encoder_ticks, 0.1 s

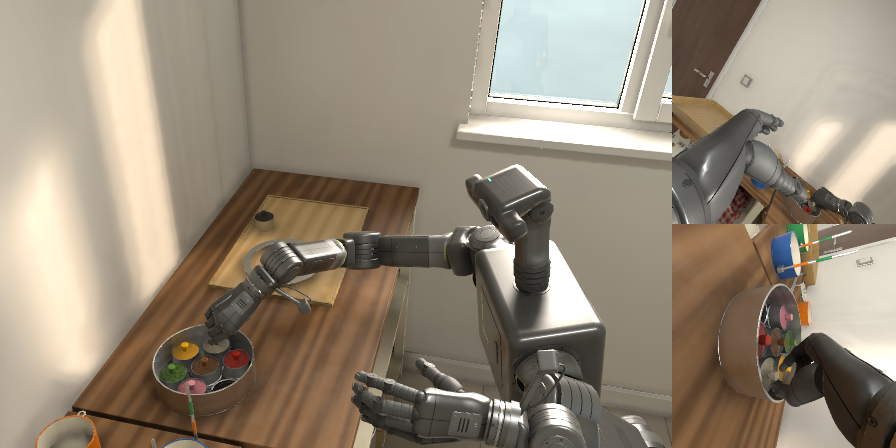R joints 80 29 -55 90 47 -67 -25, 677 -117 917, 56 -28 -78, 46 89 2, 9, tips 15 30 124, 15 63 126, 7 45 64, -10 43 57, -22 42 51. L joints 35 60 48 140 83 -76 94, 355 302 1218, 59 -80 -14, -79 -53 -29, 96, tips 15 12 123, 21 -106 124, 4 -106 125, -13 -107 122, -28 -104 102. Torso joints 181. Base. Camera 465 926 1858, -4 -84 -53, -100 4 1
2956,2380,1419,3069,2587,1290,1768,9,15,30,124,15,63,126,7,45,64,-10,43,57,-22,42,51,2441,2730,2596,3636,2987,1183,3122,96,15,12,123,21,-106,124,4,-106,125,-13,-107,122,-28,-104,102,181,0,0,2048

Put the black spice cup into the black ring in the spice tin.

2995,2378,1434,3064,2613,1250,1762,12,15,27,124,15,67,126,7,45,69,-10,41,64,-21,40,57,2441,2730,2596,3636,2988,1183,3122,96,15,12,123,21,-106,124,4,-106,125,-13,-107,122,-28,-104,102,181,0,0,2048
